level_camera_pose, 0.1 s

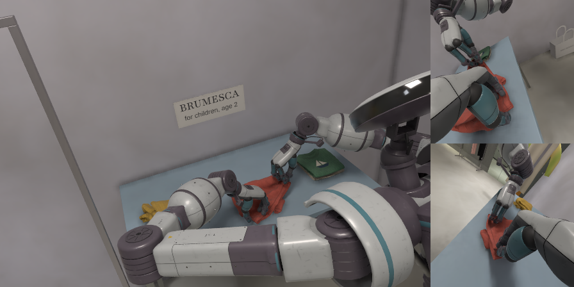R 170 927 1147, 0 100 0, -95 0 -32, 0, tips 21 47 154, 30 62 155, 6 61 154. L 30 994 1027, 1 100 0, -83 1 -55, 46, tips 22 -25 153, 30 -91 155, 6 -92 154. Base. Camera 1030, -7 53 85, 99 13 0
R542732537500600500405500468000t500500500i500500500m500500500 L507749507501600500417501445046t500500500i500500500m500500500 B500500500

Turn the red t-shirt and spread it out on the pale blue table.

Rt504534485i499477490m501491495 L507750507501600500417501445046m500499500
